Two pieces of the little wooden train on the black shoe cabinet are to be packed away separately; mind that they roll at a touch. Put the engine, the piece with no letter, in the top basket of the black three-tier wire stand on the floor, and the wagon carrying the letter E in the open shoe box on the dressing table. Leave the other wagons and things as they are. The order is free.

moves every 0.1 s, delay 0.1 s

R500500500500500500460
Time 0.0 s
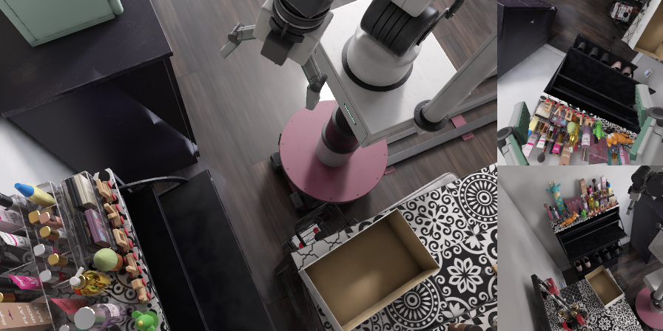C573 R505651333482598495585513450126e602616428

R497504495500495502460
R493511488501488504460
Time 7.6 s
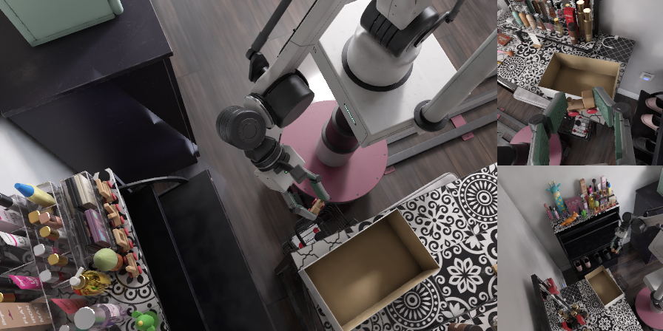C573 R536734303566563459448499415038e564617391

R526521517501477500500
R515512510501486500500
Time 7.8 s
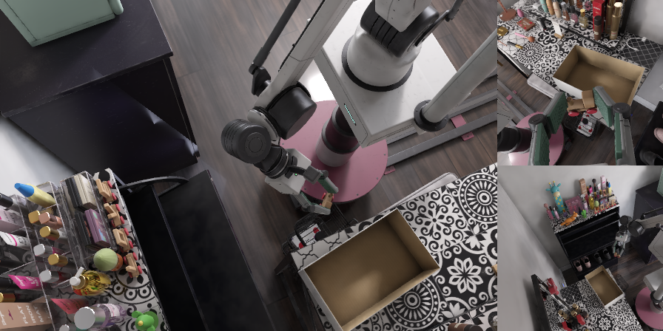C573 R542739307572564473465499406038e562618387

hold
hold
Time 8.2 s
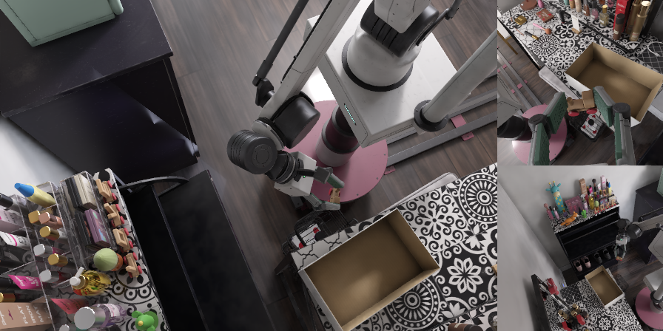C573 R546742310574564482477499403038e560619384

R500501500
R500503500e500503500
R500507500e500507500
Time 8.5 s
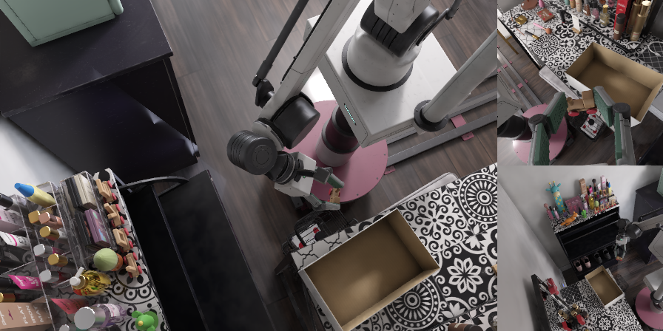C573 R546742310574564482477500403038e560619384

R500511500e500512500
R500515500e500516500
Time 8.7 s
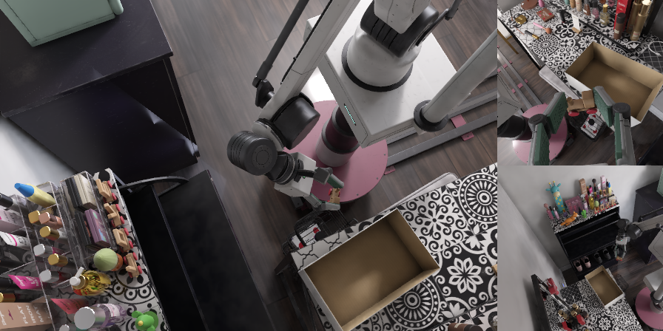C573 R546743310574564482477500403038e560620384

R500519500e500520500
R500524500e500524500
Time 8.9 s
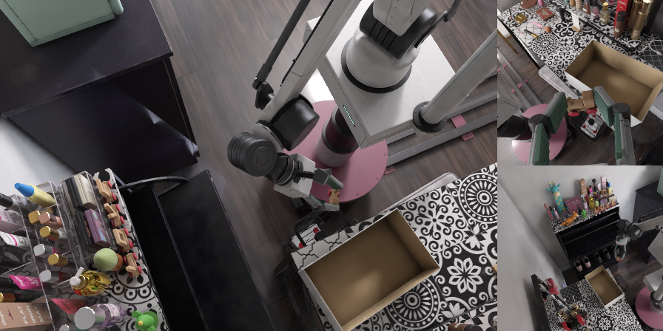C573 R546745310574564482477500403038e560623384

R500528500e499527499
R500532500e497529497
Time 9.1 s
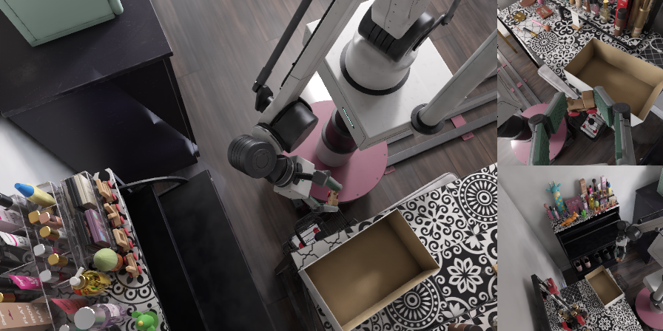C573 R546749310574564482477500403038e560626384

R500534500e496530496
R500533500e497530497
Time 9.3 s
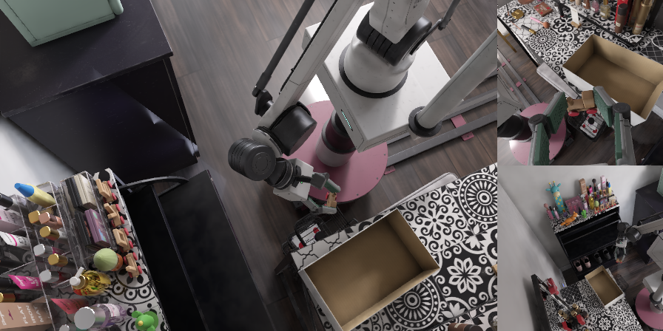C573 R546754310575564482477500403038e559631384

R500530500e499529499
R500529500e500528500
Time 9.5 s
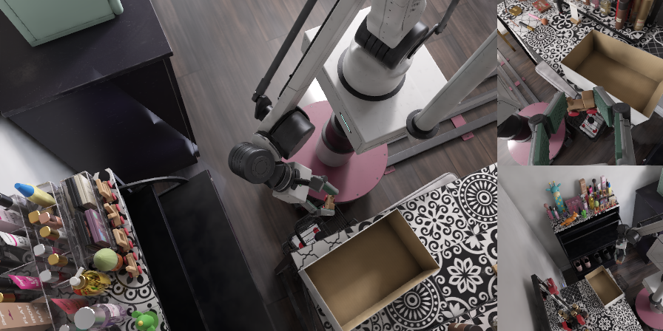C573 R546759310575564482477500403038e559636383

R500526500e500527500
R500527500e500527500
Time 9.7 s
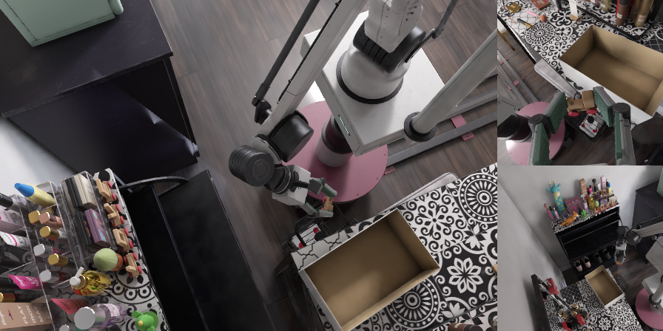C573 R546764310575564482477500403038e559641383

R500527500e500527500
R500527500e500527500
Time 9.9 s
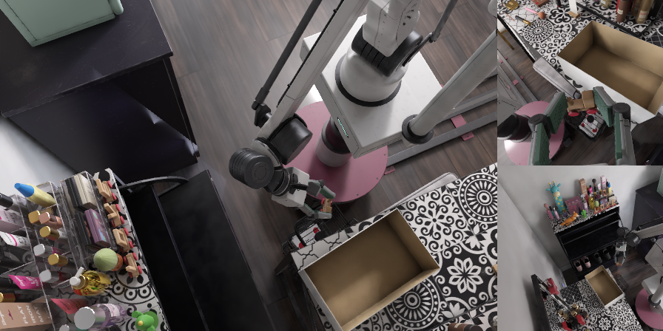C573 R546769310575564482477500403038e559645383

R500526500e500527501
R500527500e500528500
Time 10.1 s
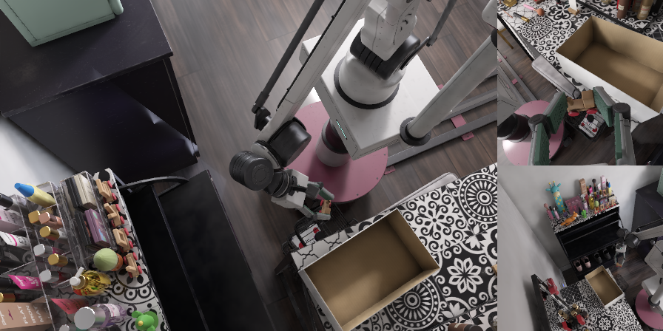C573 R546773310575564482477500403038e559649383

R500529500e500529500
R500529500e500529500
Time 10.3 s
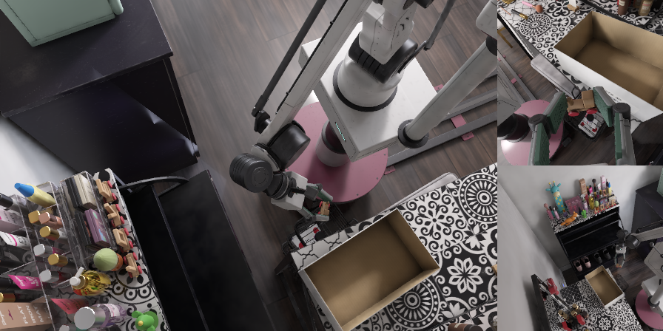C573 R546777310575564482477500403038e559654383

R500529500e499529499
R500528500e500528500
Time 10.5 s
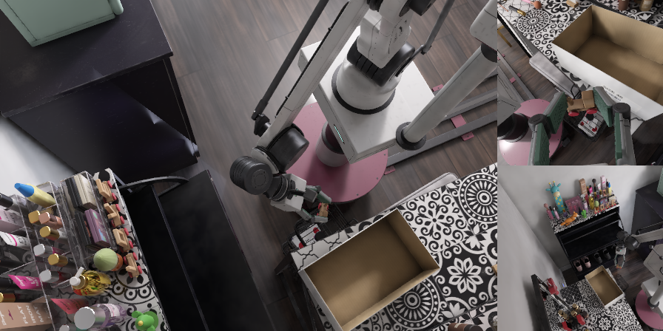C573 R546782310575564482477500403038e559659383

R500527500e500528500
R500528500e500528500
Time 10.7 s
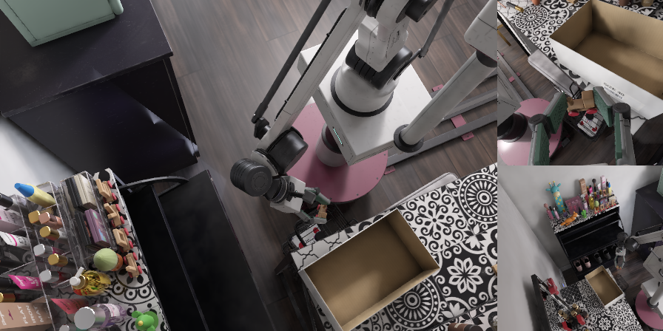C573 R546787310575564482477500403038e559663383

R500528500e500528500
R500528500e500528500
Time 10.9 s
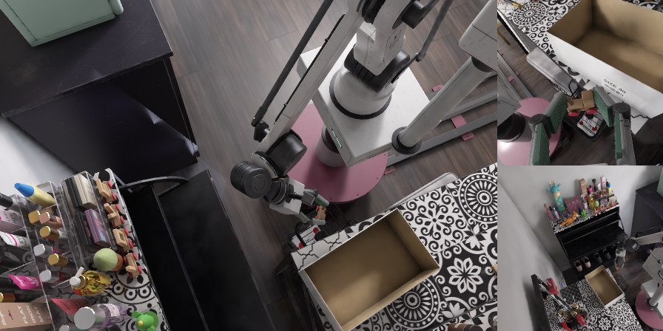C573 R546791310575564482477500403038e559668383

R500528500e500528500
R500528500e500528500
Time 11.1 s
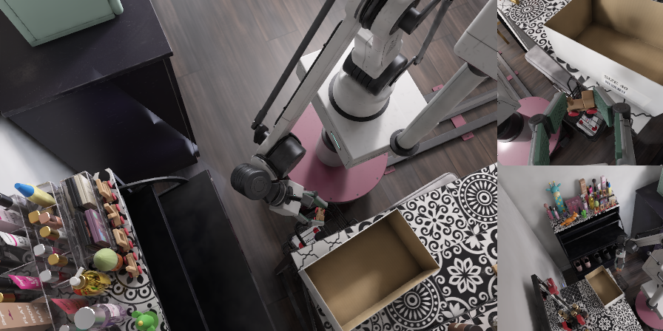C573 R546796310575564482477500403038e559673383

R500528500e500528500
R500529500e499528499
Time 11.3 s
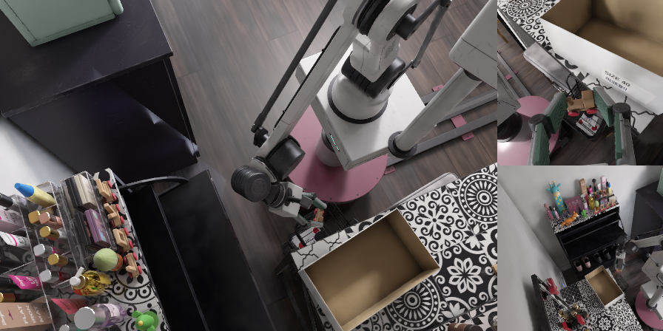C573 R546801310575564482477500403038e559677383

R500528500e500528500
R500527500e500528500
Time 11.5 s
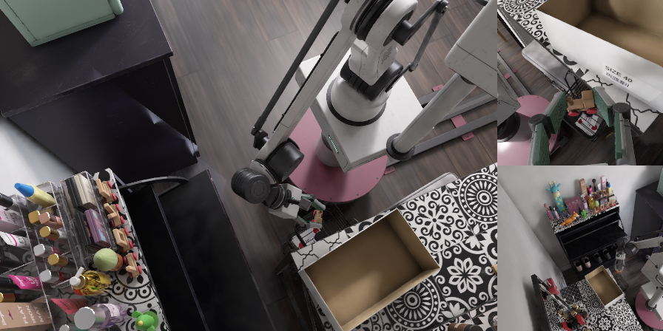C573 R546805310575564482477500403038e559682383

R500527500e501528501
R500529500e500528500
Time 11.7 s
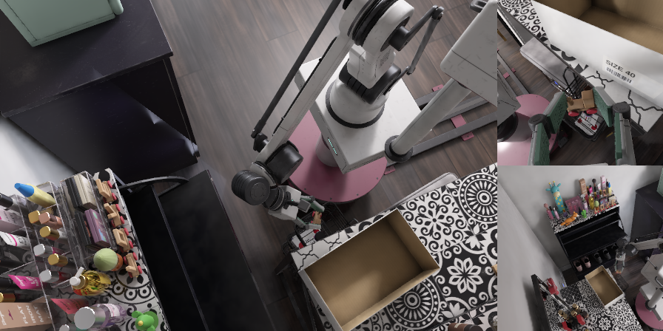C573 R546810310575564482477500403038e559686383

R500527500e500527500
R500527500e500527500
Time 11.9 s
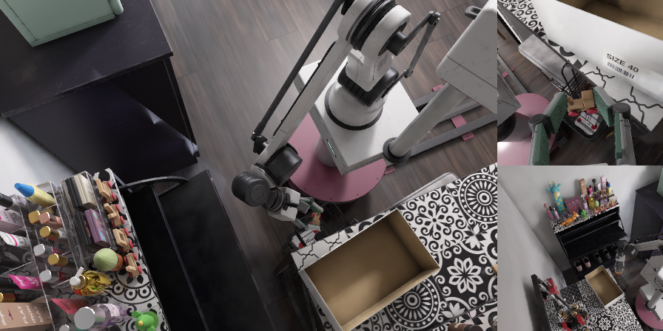C573 R546814310575564482477500403038e559691383

R500527501e500527501
R500527500e500527500
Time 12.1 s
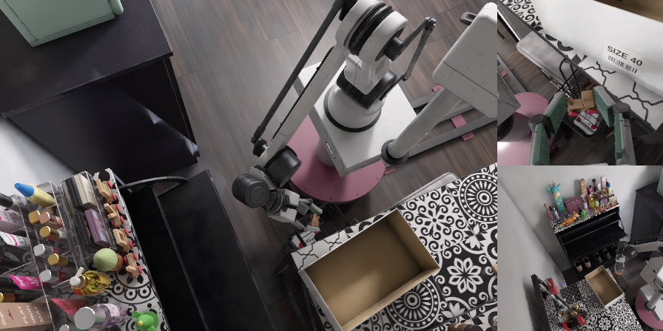C573 R546819310575564482477500403038e559695383

R499527500e500527500
R500526500e500527500
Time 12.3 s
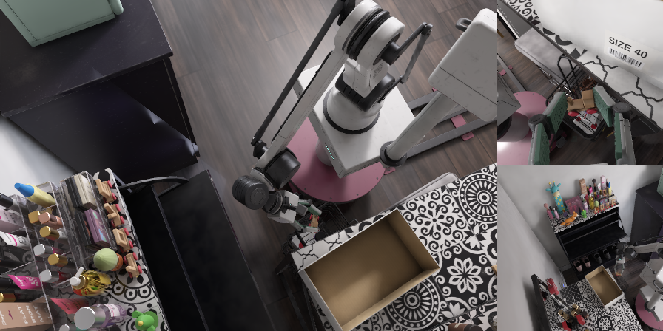C573 R546823310575564482477500403038e559700383

R500527500e501527501
R500526500e501527501
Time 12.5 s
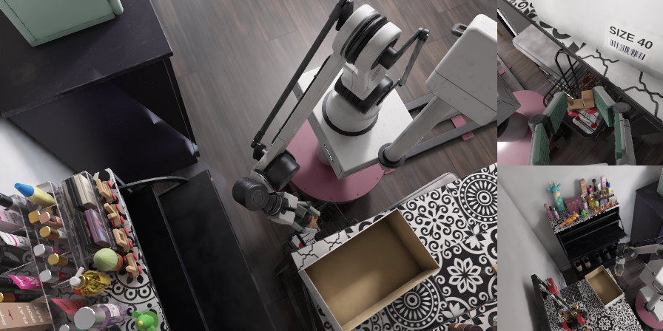C573 R546828310575564482477500403038e559704383

R500524500e502526502
R500520500e504524504
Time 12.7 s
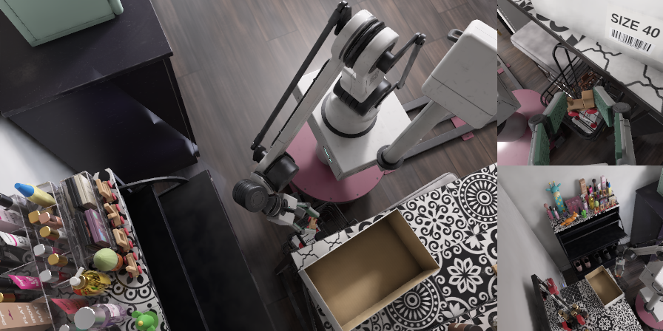C573 R546832310575564482477500403038e559709383

R500515500e503519504
R500511500e502513502
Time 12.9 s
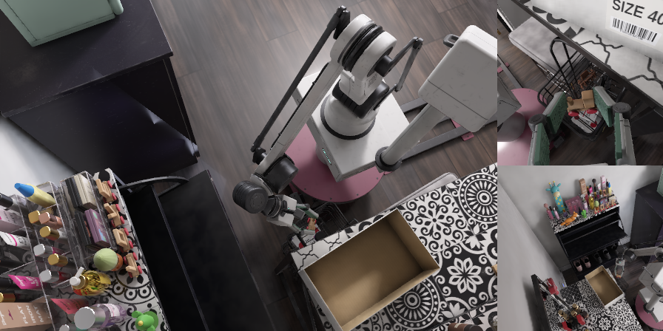C573 R546836310575564482477500403038e559713383

Re500507500
hold
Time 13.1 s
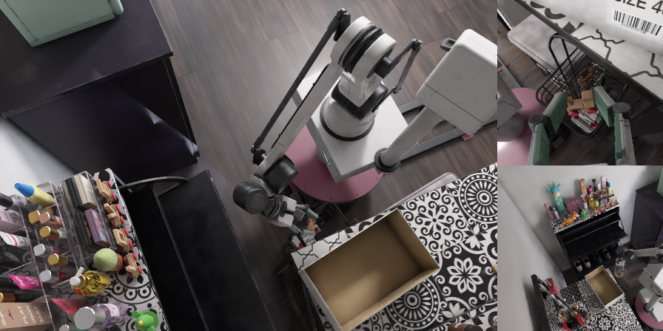C573 R546838310574564482477500403038e560715384

hold
hold
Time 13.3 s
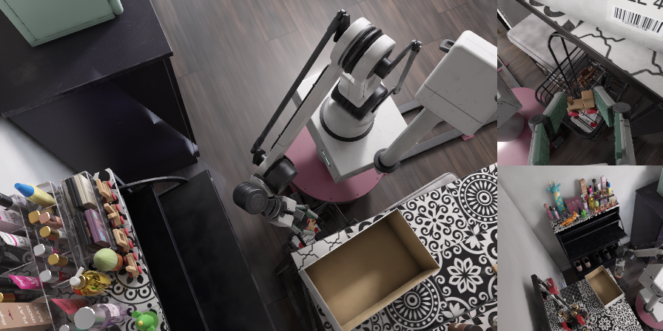C573 R546838310574564482477500403038e560716384

R505506499
R511511498500499500500
R518518496501499501500
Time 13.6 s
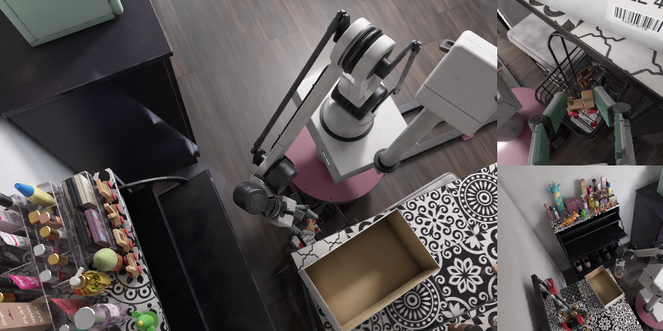C573 R546839310574564482477500403038e560716384

R523523494501498502500
R525526494501498502500
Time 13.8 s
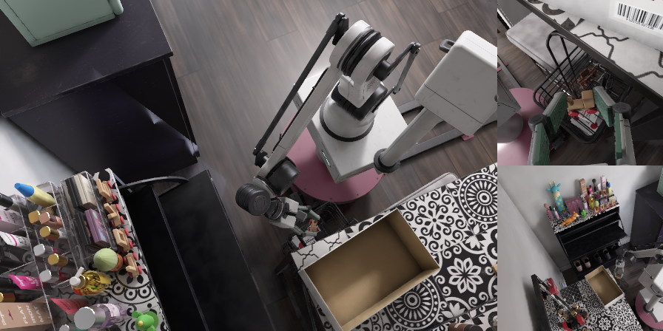C573 R549841309575564483478500403038e559717382

R525527494500498502500
R524527494500498502500
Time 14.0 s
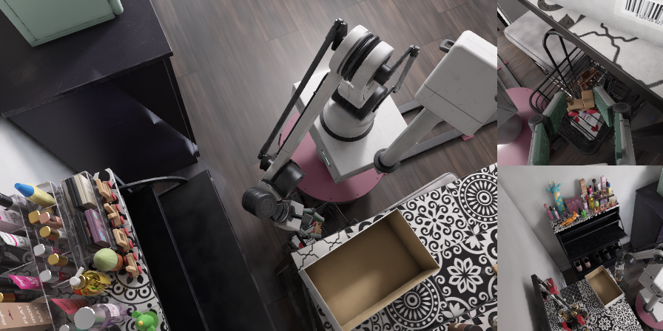C573 R553845308574565484479500402038e559718380

R523527495501498503500
R521527495501498503500
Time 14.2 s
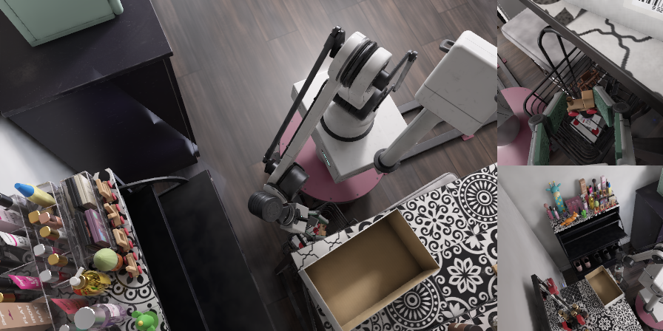C573 R557850307573566485480500402038e558719376

R519526496501499503500
R516526496501499504500
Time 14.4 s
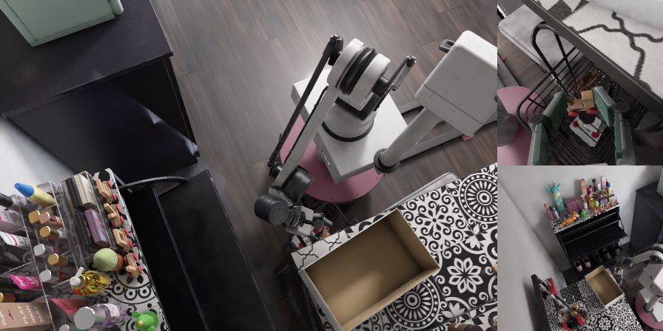C573 R561854307572568486481500402038e558720373

R514526497501499504500
R511526497501499505500
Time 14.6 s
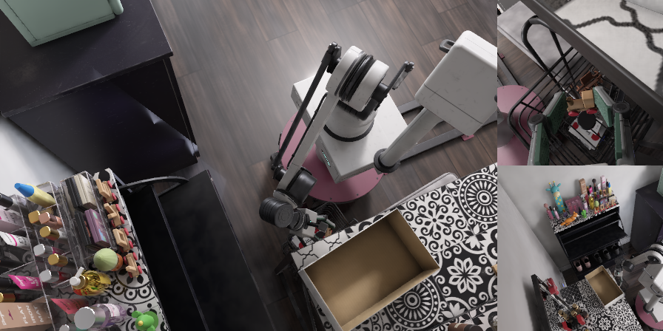C573 R564858306571569487481500402038e557721370

R509525498501499505500
R506524499501500505500
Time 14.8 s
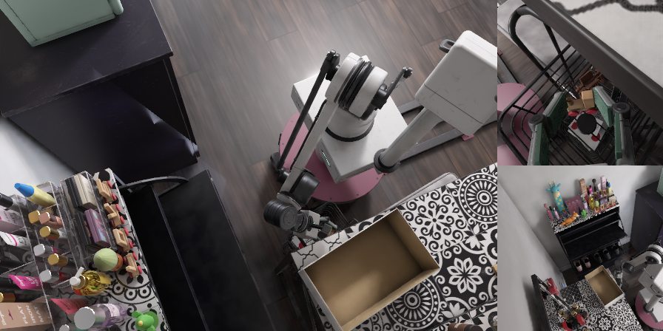C573 R566863306570571487482500402038e557723366

R504523499501500505500
R502521500501500505500
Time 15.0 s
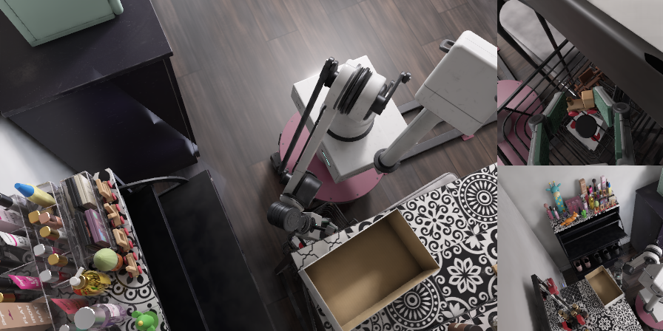C573 R567867305568573488482500402038e556724364

R501517500
R500511500500500503500
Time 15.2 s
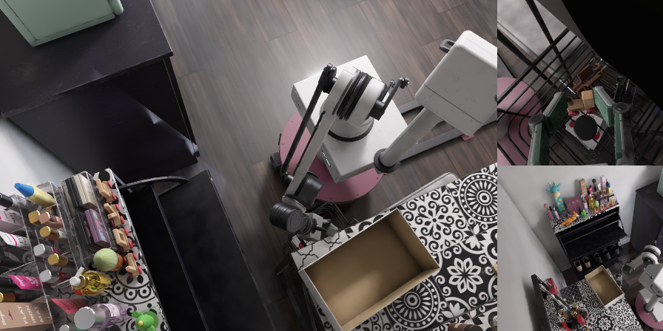C573 R567871305566575488482500402038e556726361

hold
hold
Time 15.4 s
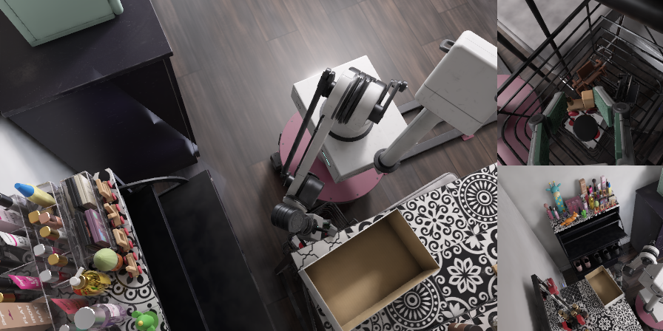C573 R567873305564576489482500402038e555727359

hold
hold
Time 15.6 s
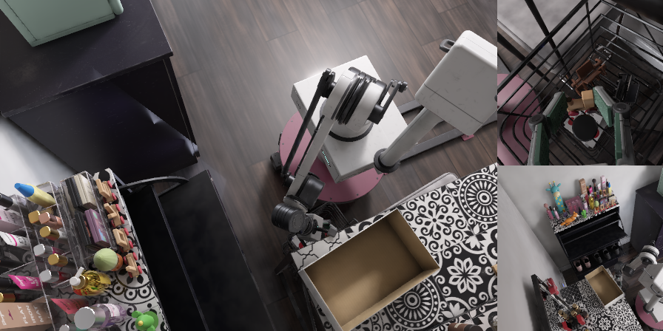C573 R567873305564576488482500402038e555727359

hold
hold
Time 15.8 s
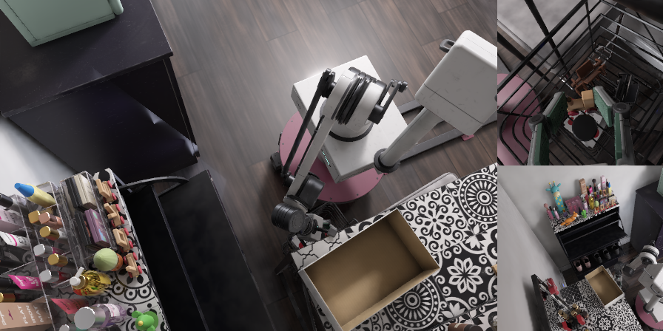C573 R567873305564576488482500402038e555727359

R500500500
hold
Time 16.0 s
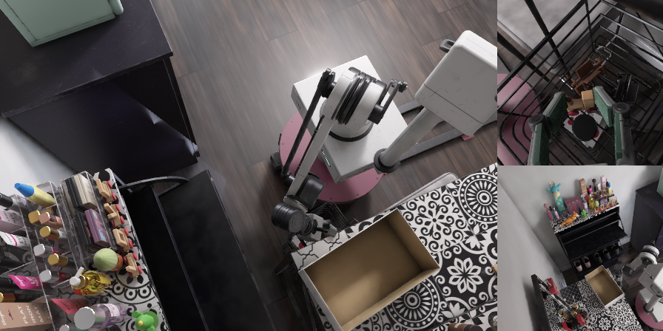C573 R567873305564576488482500402038e555727359

hold
hold
R500500500500500500507
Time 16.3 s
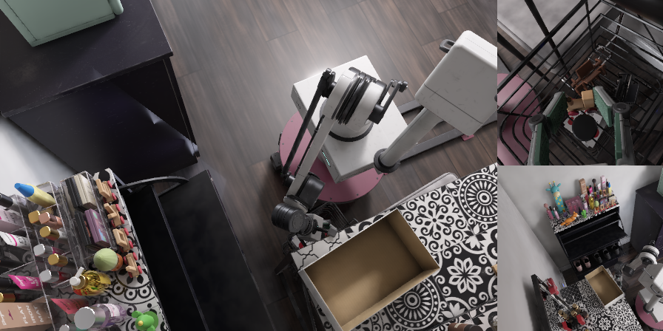C573 R567873305564576488482500402038e555727360

hold
hold
